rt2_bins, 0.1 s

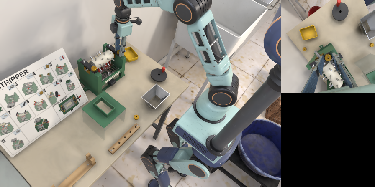R 561 23 944, 0 1 -100, -95 30 0, 34. Base. Camera -7 683 1749, 31 -52 -80, -75 -64 13

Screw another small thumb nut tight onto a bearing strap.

0 129 127 136 128 128 128 193 128 128 128
